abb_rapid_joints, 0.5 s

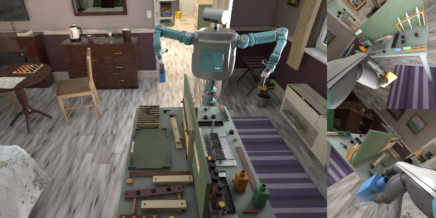R joints 66 109 -73 126 98 -40 -11, 334 -421 274, 0 0 -100, 91 42 0, 47, tips 15 15 125, 21 78 125, 4 78 125. L joints 45 108 -65 124 98 -27 -12, 336 419 234, 0 0 -100, -90 43 0, 1, tips 15 -37 124, 22 -53 126, 4 -54 125. Torso joints 421. Base. Camera 2105 95 1050, -81 -23 -54, -26 96 -2
T_ROB_R: MoveAbsJ [65.7,109.2,-73.5,126.0,98.1,-40.4,-10.5], vmax, fine, tool0;
T_ROB_R: g_MoveTo 47.5;
T_ROB_R: Set_thumb [15.4,15.4,124.5];
T_ROB_R: Set_index [21.4,77.6,125.2];
T_ROB_R: Set_middle [4.2,78.1,125.2];
T_ROB_L: MoveAbsJ [44.5,108.3,-65.0,124.2,97.9,-27.4,-12.4], vmax, fine, tool0;
T_ROB_L: g_MoveTo 1.2;
T_ROB_L: Set_thumb [15.0,-37.3,124.1];
T_ROB_L: Set_index [21.5,-52.7,125.6];
T_ROB_L: Set_middle [4.0,-54.2,125.2];
Set_torso [420.6];
Set_base [0.0,0.0,0.0];

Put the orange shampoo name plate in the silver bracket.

T_ROB_R: MoveAbsJ [65.7,109.1,-73.3,126.0,98.0,-40.6,-10.4], vmax, fine, tool0;
T_ROB_R: g_MoveTo 32.6;
T_ROB_R: Set_thumb [16.2,27.7,123.2];
T_ROB_R: Set_index [21.1,69.6,124.2];
T_ROB_R: Set_middle [4.2,73.3,124.3];
T_ROB_L: MoveAbsJ [44.6,108.3,-65.1,124.1,98.0,-27.4,-12.6], vmax, fine, tool0;
T_ROB_L: g_MoveTo 0.0;
T_ROB_L: Set_thumb [15.9,-44.4,122.1];
T_ROB_L: Set_index [21.2,-47.7,124.4];
T_ROB_L: Set_middle [4.1,-52.1,124.3];
Set_base [12.3,141.0,-14.3];
